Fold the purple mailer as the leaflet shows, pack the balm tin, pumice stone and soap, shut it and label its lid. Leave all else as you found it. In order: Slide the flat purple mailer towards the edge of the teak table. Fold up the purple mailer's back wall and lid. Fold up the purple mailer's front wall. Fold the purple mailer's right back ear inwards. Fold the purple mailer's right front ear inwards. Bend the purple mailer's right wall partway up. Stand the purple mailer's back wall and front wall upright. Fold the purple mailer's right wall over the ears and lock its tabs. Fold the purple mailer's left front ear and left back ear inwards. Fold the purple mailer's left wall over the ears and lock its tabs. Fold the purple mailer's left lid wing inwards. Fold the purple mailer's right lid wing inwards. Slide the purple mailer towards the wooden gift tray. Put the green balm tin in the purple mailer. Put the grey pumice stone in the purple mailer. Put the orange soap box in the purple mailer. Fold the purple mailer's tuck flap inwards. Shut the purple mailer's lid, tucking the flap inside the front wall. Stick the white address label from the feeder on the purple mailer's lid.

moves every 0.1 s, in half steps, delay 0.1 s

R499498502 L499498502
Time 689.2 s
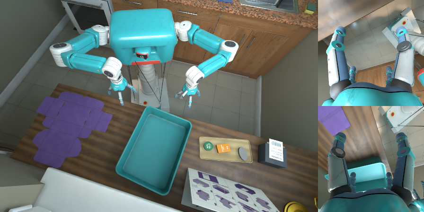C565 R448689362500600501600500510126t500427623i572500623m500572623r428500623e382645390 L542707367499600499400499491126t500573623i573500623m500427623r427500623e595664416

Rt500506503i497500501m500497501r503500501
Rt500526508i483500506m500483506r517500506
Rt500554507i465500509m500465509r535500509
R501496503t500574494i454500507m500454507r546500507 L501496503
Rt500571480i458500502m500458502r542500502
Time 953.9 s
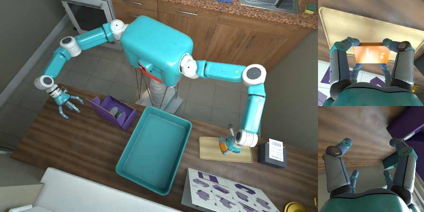C565 R370718347545581461572442462106t500441623i559500624m500560623r440500623e361680438 L597720294500600499561501579070t500542623i542500623m500459623r460500623e610648363

L454420521500508500500
L428450531500512500500
L409480537500514500500
L401494539500514500500
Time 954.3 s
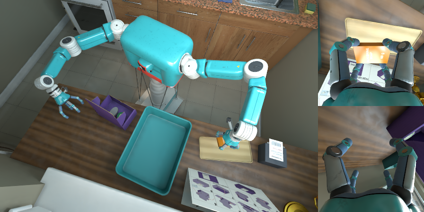C565 R370718347545581461572442462106t500441623i559500624m500560623r440500623e361680438 L586709299500600499567501575070t500542623i542500623m500459623r460500623e611647367

L400498541502516501500
L402498542502516501500
L403498540500516500500
L403498540499516502500
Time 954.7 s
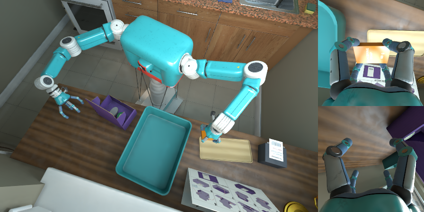C565 R370718347545581461572442462106t500441623i559500624m500560623r440500623e361680438 L562709309501600499576500565070t500542623i542500623m500459623r460500623e610648363

L400500541501516503500
L402498542502514501500
L403498540500514500500
L403498540500516500500
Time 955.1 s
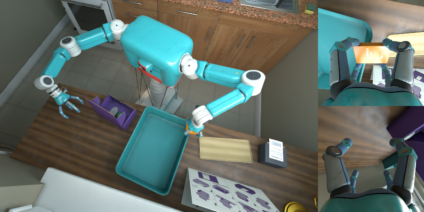C565 R370718347545581461572442462106t500441623i559500624m500560623r440500623e361680438 L540710317500600499583500556070t500542623i542500623m500459623r460500623e605653351

L403498540500516500500
L401498539502516501500
L400498541501516503500e422530425
L402496542499516502500e412524431
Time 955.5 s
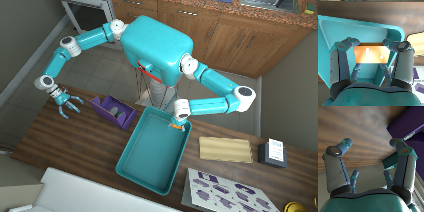C565 R370718347545581461572442462106t500441623i559500624m500560623r440500623e361680438 L522710325500600500588500547070t500542623i542500623m500459623r460500623e595659338

L402496542500516500500e403524435
L403498540502514501500e394524444
L401498539502514501500e391518454
L402498542499516502500
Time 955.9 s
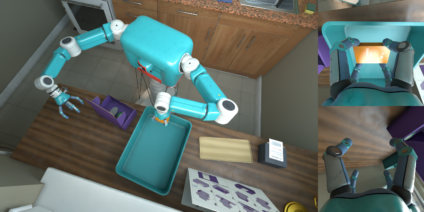C565 R370718347545581461572442462106t500441623i559500624m500560623r440500623e361680438 L497710334500600500593500536070t500542623i542500623m500459623r460500623e568665322

L403498543499516502500
L403500543500512500500
L404504546500510500500
L405508548
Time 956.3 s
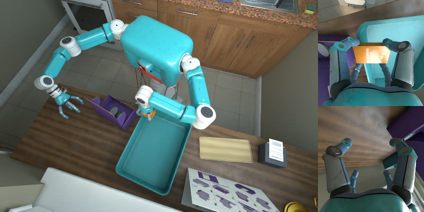C565 R370718347545581461572442462106t500441623i559500624m500560623r440500623e361680438 L476710343500600500596500527070t500542623i542500623m500459623r460500623e543668318

L408510552
L409512553501502503500
L408514555
L411514554e401502535
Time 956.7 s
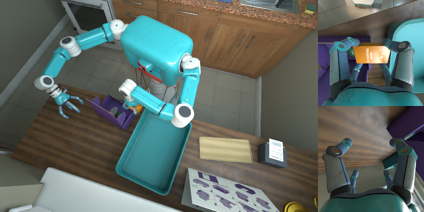C565 R370718347545581461572442462106t500441623i559500624m500560623r440500623e361680438 L459713353499600500597500525070t500542623i542500623m500459623r460500623e526669320

L411514549e407498540
L408516530
L412522502
L425530466500500500500
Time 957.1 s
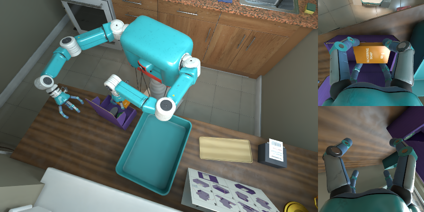C565 R370718347545581461572442462106t500441623i559500624m500560623r440500623e361680438 L436718361500600500597500525070t500542623i542500623m500459623r460500623e502671330

L442538443
L467554452
L486568476
L497560494
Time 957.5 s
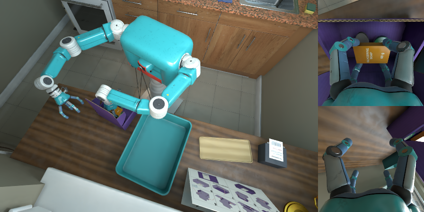C565 R370718347545581461572442462106t500441623i559500624m500560623r440500623e361680438 L428728352500600501597500525070t500542623i542500623m500459623r460500623e498675333

L500540500
L501518503
hold
Lm501517497
